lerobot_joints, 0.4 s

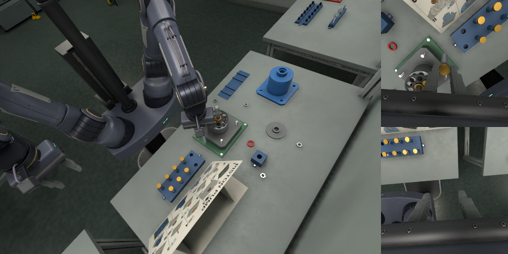R joints 2 -12 2 97 -20 95 -1, 302 -320 1202, 0 0 -100, 0 -100 0, 50. L joints -34 30 -12 97 -14 61 -15, 440 70 1023, 0 0 -100, -72 -70 0, 19. Torso joints 538. Base. Camera 733 -143 1649, -46 28 -84, 74 65 -19
{"right_j1.pos": 1.6, "right_j2.pos": -12.1, "right_j3.pos": 2.0, "right_j4.pos": 97.3, "right_j5.pos": -19.6, "right_j6.pos": 94.6, "right_j7.pos": -1.3, "right_grip.pos": 46, "left_j1.pos": -33.9, "left_j2.pos": 30.4, "left_j3.pos": -12.1, "left_j4.pos": 97.5, "left_j5.pos": -13.9, "left_j6.pos": 61.0, "left_j7.pos": -15.3, "left_grip.pos": 17, "t1.pos": 538.5, "forward.pos": 0.0, "left.pos": 0.0, "turn_left.pos": 0.0}

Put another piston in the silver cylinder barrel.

{"right_j1.pos": 1.6, "right_j2.pos": -12.1, "right_j3.pos": 2.1, "right_j4.pos": 97.3, "right_j5.pos": -19.6, "right_j6.pos": 94.6, "right_j7.pos": -1.3, "right_grip.pos": 46, "left_j1.pos": -25.6, "left_j2.pos": 23.2, "left_j3.pos": -15.6, "left_j4.pos": 100.0, "left_j5.pos": -15.4, "left_j6.pos": 62.4, "left_j7.pos": -22.7, "left_grip.pos": 8, "t1.pos": 538.5, "forward.pos": 0.0, "left.pos": -0.1, "turn_left.pos": 0.0}
